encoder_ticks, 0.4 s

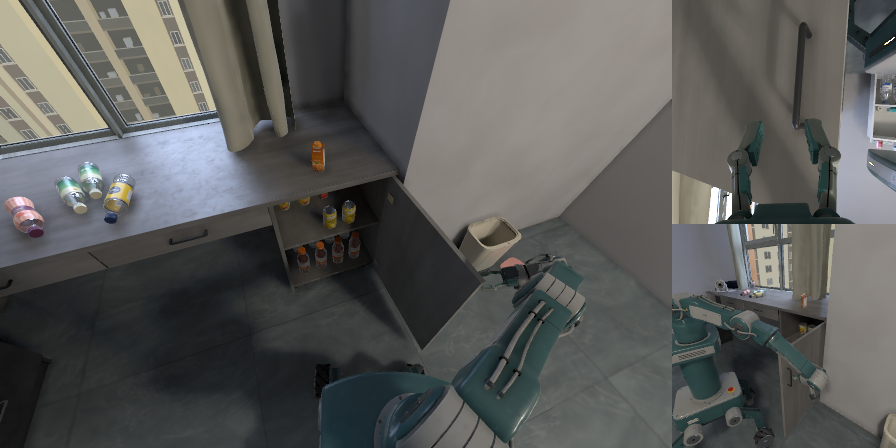R joints 51 92 36 -144 -97 25, 456 -349 214, 8 83 -55, -99 1 -12, 35. Base. Head 0 50. Camera 19 152 1041, 64 0 -77, 0 -100 0
2626,3100,2456,412,940,2338,35,0,0,2048,2049,2616

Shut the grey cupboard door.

2657,3201,2388,491,881,2429,35,0,0,2048,2047,2617
